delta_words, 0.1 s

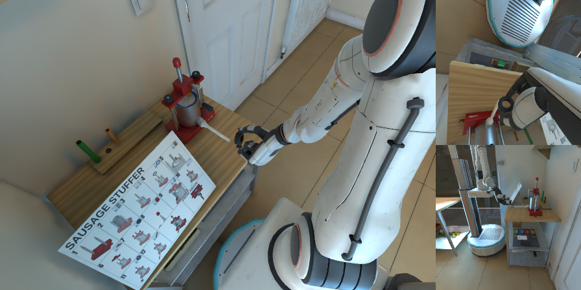R 51 734 465, -67 39 64, -10 80 -59, 25, tips 22 35 176, 22 100 178, 9 63 89, -15 61 79, -31 59 72. Base. Camera 1614, -4 86 52, 100 5 0

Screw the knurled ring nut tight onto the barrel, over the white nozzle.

R left 5 down 30 near 6 tipnear 5 cw 10 tipleft 9 close 15t501517496i502484496m500500500r500500500l501500500
